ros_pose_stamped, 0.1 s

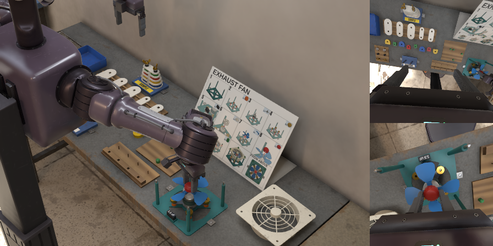R 339 -329 107, 0 0 -100, 24 97 0, 37. L 511 114 467, 0 0 -100, 0 -100 0, 110. Base. Camera -576 -1173 1452, 55 52 -65, 68 -73 -1
right_pose: {position: {x: 0.3391, y: -0.3293, z: 0.1068}, orientation: {x: 0.122, y: 0.993, z: 0.001, w: 0.001}}
right_gripper: {position: 0.0367}
left_pose: {position: {x: 0.5109, y: 0.1144, z: 0.4666}, orientation: {x: -1.000, y: 0.000, z: 0.000, w: 0.001}}
left_gripper: {position: 0.1100}
base: {forward: 0.0000, left: 0.0000, turn_left: 0.000}

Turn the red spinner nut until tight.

right_pose: {position: {x: 0.3381, y: -0.3299, z: 0.1079}, orientation: {x: 0.174, y: 0.985, z: 0.001, w: 0.000}}
right_gripper: {position: 0.0517}
left_pose: {position: {x: 0.5106, y: 0.1145, z: 0.4668}, orientation: {x: -1.000, y: 0.000, z: 0.000, w: 0.001}}
base: {forward: -0.0001, left: -0.0001, turn_left: 0.000}
